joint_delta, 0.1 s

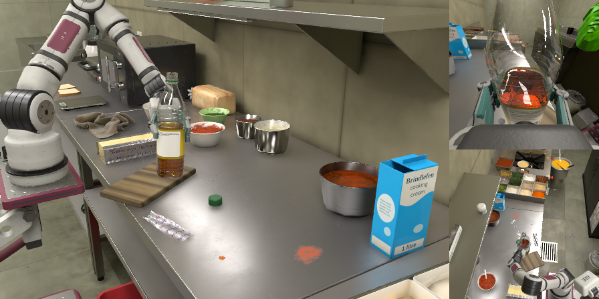R joints -43 45 -61 132 123 -46 -42, 621 -272 178, -25 -94 -25, -97 23 8, 70. Torso joints 340. Camera 205 -1295 545, 46 81 -36, 87 -49 -1

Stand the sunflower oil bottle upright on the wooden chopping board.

R445473508520572440517494
